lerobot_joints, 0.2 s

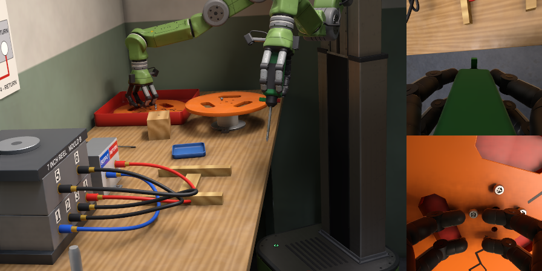R joints 22 17 35 28 154 94 10, 557 -378 23, 4 3 -100, -49 87 0, 17, tips 18 -17 131, 18 16 131, -18 16 131, -18 -16 131. L joints 42 -18 67 72 40 -118 49, 443 523 251, 31 28 -91, -56 -71 -42, 35, tips 19 25 146, 18 -26 146, -18 -25 146, -18 24 146. Torso joints 809. Base. Camera 1111 1886 617, -31 -90 -30, -93 35 -7
{"right_j1.pos": 22.1, "right_j2.pos": 17.4, "right_j3.pos": 34.8, "right_j4.pos": 28.3, "right_j5.pos": 154.4, "right_j6.pos": 94.2, "right_j7.pos": 10.0, "right_grip.pos": 13, "right_thumb_x.pos": 17.9, "right_thumb_y.pos": -16.6, "right_thumb_z.pos": 131.0, "right_index_x.pos": 18.4, "right_index_y.pos": 16.2, "right_index_z.pos": 131.2, "right_middle_x.pos": -18.4, "right_middle_y.pos": 15.9, "right_middle_z.pos": 130.8, "right_ring_x.pos": -18.4, "right_ring_y.pos": -15.8, "right_ring_z.pos": 130.9, "left_j1.pos": 42.1, "left_j2.pos": -18.1, "left_j3.pos": 67.4, "left_j4.pos": 71.8, "left_j5.pos": 39.8, "left_j6.pos": -118.0, "left_j7.pos": 48.8, "left_grip.pos": 28, "left_thumb_x.pos": 18.7, "left_thumb_y.pos": 24.7, "left_thumb_z.pos": 145.9, "left_index_x.pos": 18.4, "left_index_y.pos": -26.0, "left_index_z.pos": 145.9, "left_middle_x.pos": -18.4, "left_middle_y.pos": -24.9, "left_middle_z.pos": 145.8, "left_ring_x.pos": -18.4, "left_ring_y.pos": 23.7, "left_ring_z.pos": 145.8, "t1.pos": 809.4, "forward.pos": 0.0, "left.pos": 0.0, "turn_left.pos": 0.0}

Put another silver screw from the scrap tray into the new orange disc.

{"right_j1.pos": 22.1, "right_j2.pos": 17.0, "right_j3.pos": 34.9, "right_j4.pos": 28.8, "right_j5.pos": 154.3, "right_j6.pos": 93.6, "right_j7.pos": 10.4, "right_grip.pos": 13, "right_thumb_x.pos": 17.9, "right_thumb_y.pos": -16.0, "right_thumb_z.pos": 130.9, "right_index_x.pos": 18.4, "right_index_y.pos": 16.3, "right_index_z.pos": 131.1, "right_middle_x.pos": -18.4, "right_middle_y.pos": 15.5, "right_middle_z.pos": 130.7, "right_ring_x.pos": -18.4, "right_ring_y.pos": -15.4, "right_ring_z.pos": 130.9, "left_j1.pos": 42.1, "left_j2.pos": -18.2, "left_j3.pos": 67.6, "left_j4.pos": 71.8, "left_j5.pos": 40.0, "left_j6.pos": -118.2, "left_j7.pos": 48.9, "left_grip.pos": 16, "left_thumb_x.pos": 17.9, "left_thumb_y.pos": -11.1, "left_thumb_z.pos": 128.1, "left_index_x.pos": 21.4, "left_index_y.pos": 23.0, "left_index_z.pos": 116.9, "left_middle_x.pos": -15.4, "left_middle_y.pos": 23.1, "left_middle_z.pos": 116.8, "left_ring_x.pos": -15.4, "left_ring_y.pos": -23.3, "left_ring_z.pos": 116.8, "t1.pos": 809.5, "forward.pos": -0.1, "left.pos": 0.0, "turn_left.pos": 0.0}
